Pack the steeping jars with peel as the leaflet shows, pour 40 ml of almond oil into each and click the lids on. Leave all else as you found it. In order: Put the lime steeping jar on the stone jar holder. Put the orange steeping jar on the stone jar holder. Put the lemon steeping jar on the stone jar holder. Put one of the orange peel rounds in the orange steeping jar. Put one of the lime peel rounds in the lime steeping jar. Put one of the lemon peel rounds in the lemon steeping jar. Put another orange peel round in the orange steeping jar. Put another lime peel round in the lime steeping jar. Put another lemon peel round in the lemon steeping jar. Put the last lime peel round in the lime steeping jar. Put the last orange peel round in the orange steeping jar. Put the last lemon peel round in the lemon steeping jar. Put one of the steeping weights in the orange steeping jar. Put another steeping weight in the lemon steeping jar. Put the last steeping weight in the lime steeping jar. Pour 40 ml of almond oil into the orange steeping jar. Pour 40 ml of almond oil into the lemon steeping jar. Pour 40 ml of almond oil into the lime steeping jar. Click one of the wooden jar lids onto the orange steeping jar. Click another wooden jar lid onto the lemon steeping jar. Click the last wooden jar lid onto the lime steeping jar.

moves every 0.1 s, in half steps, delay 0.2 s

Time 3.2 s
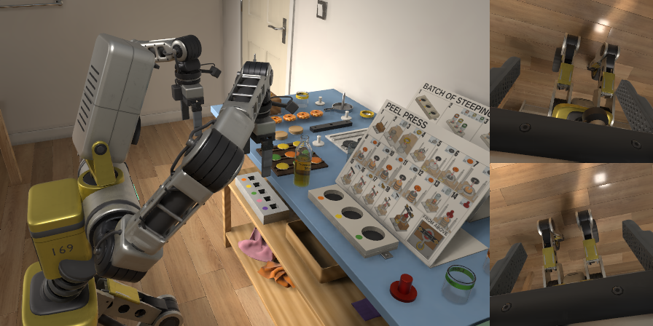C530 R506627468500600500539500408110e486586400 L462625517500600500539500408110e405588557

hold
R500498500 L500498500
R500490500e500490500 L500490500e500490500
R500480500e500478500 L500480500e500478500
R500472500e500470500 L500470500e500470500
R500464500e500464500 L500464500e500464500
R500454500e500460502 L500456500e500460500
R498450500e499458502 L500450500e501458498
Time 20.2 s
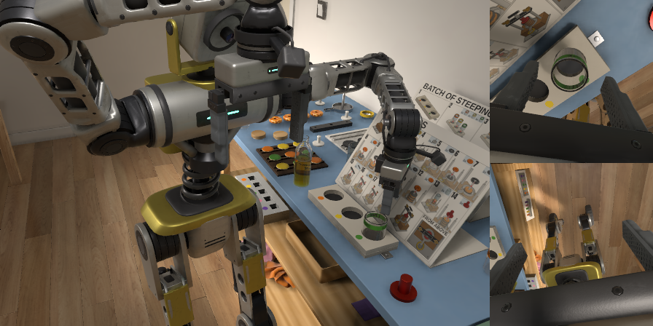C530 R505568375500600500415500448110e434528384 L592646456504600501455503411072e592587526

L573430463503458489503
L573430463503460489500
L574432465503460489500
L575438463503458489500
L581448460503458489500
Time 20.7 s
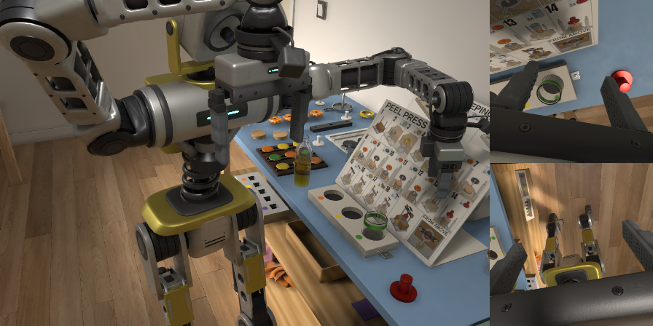C530 R505568375500600500415500448110e434528384 L611628448511599508490509401072e597581515

L586462456503458489500
L590474455503458489500e506468416
L594488454503458487500e502474407
L592500455503458487500e494480401
L579518462505460486500e488486400
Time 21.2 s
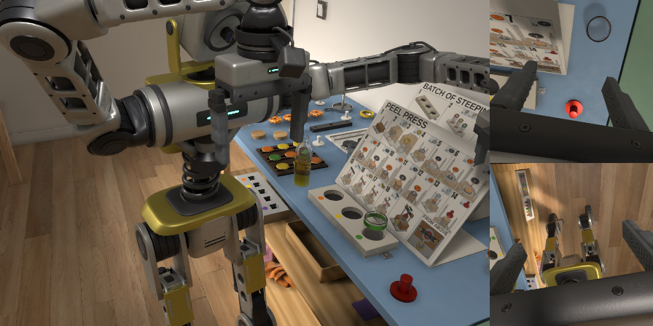C530 R505568375500600500415500448110e434527384 L636615435516597518535511407075e601572489

L567528469505462486500
L547548480503460487500
L525576492503456487500
L504596501503456487500
L490602509503458487500
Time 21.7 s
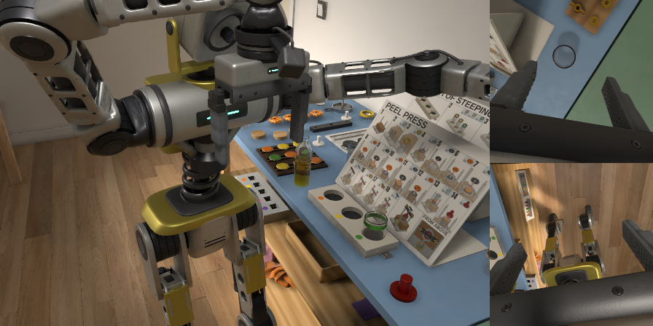C530 R505568375500600500415500448110e434527384 L653623427516595528570509429075e597575465

L482600513503460489500
L481596513504462491500
L482582509502468491500
L487560505501476494500
L491534504501486498500
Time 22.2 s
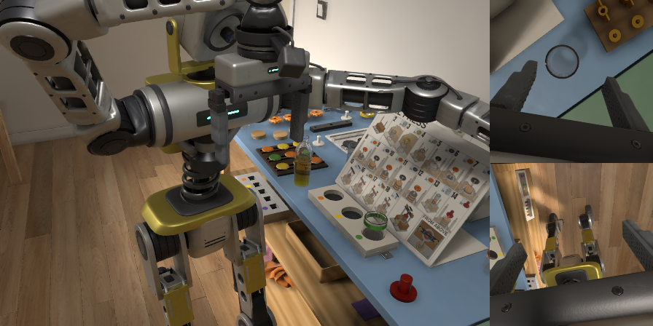C530 R505568375500600500415500448110e434527384 L650648429514592537591503459075e598585463

L496512501
L500502500
hold
hold
L501512506
L503524514
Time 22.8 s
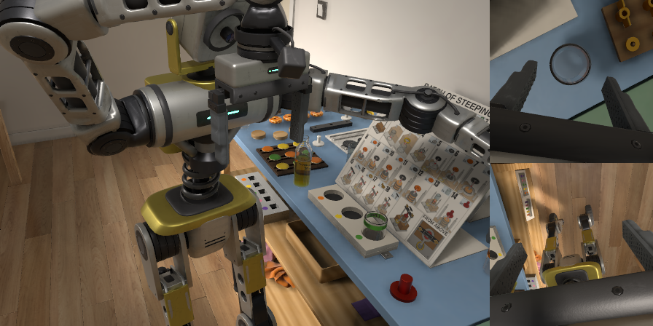C530 R505568375500600500415500448110e434528384 L648656430512591539595501470075e597589462

L506536517
L506544517
L503546512
L502542508
L501536504
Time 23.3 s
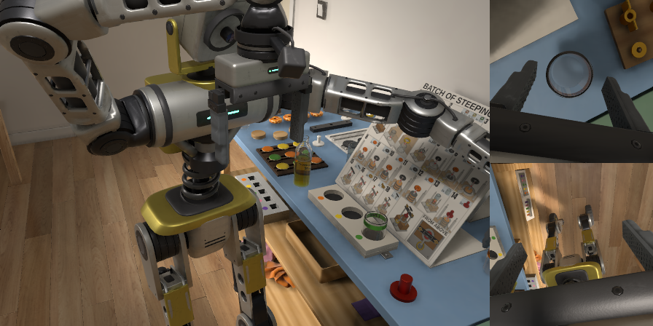C530 R505568375500600500415500448110e434528384 L649664433512591539595501470075e597593463

L500530502
L500518500
hold
L500500500
L500500502500500498472
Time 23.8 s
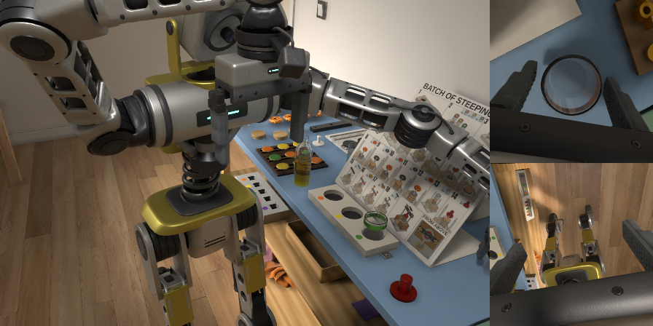C530 R505568375500600500415500448110e434528384 L650673434512591539595501470075e595598461

hold
L500502500
hold
hold
hold
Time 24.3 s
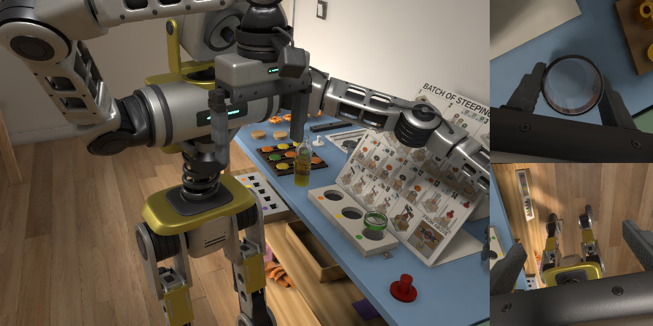C530 R505568375500600500415500448110e434528384 L650673435512591539595500470057e596598462

L495490495
L487478489500504500500
L463476474500510500500
L438480458500516500500
L425484444500520502500
